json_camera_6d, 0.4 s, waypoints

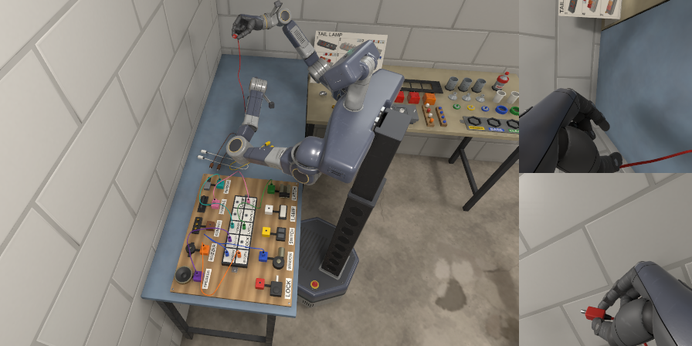R -98 -578 1371, -50 82 -26, -85 -53 -3, 3, tips 15 33 124, 16 57 125, 7 45 63, -11 42 56, -22 42 51. L -35 -387 1628, -50 20 84, -59 64 -50, 19, tips 15 -23 125, 15 -70 125, 6 -44 74, -10 -40 66, -21 -39 59. Base. Camera 1289, 0 -61 -79
{"right": {"position": [-0.098, -0.578, 1.371], "rotation": [0.168, -0.207, -0.964, -0.847, -0.530, -0.034], "gripper": 0.003, "thumb": [0.015, 0.033, 0.124], "index": [0.016, 0.057, 0.125], "middle": [0.007, 0.045, 0.063], "ring": [-0.011, 0.042, 0.056], "little": [-0.022, 0.042, 0.051]}, "left": {"position": [-0.035, -0.387, 1.628], "rotation": [0.635, 0.745, 0.206, -0.586, 0.638, -0.500], "gripper": 0.019, "thumb": [0.015, -0.023, 0.125], "index": [0.015, -0.070, 0.125], "middle": [0.006, -0.044, 0.074], "ring": [-0.010, -0.040, 0.066], "little": [-0.021, -0.039, 0.059]}, "base": [0.000, 0.000, 0.000]}

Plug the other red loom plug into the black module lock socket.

{"right": {"position": [-0.099, -0.576, 1.371], "rotation": [0.167, -0.207, -0.964, -0.847, -0.530, -0.033], "gripper": 0.000, "thumb": [0.017, 0.047, 0.120], "index": [0.018, 0.044, 0.120], "middle": [0.007, 0.045, 0.063], "ring": [-0.011, 0.043, 0.056], "little": [-0.021, 0.041, 0.051]}, "left": {"position": [-0.036, -0.387, 1.628], "rotation": [0.635, 0.745, 0.205, -0.586, 0.638, -0.500], "gripper": 0.019, "thumb": [0.015, -0.023, 0.124], "index": [0.015, -0.070, 0.125], "middle": [0.006, -0.044, 0.074], "ring": [-0.010, -0.040, 0.066], "little": [-0.021, -0.039, 0.060]}, "base": [0.000, 0.000, 0.000]}
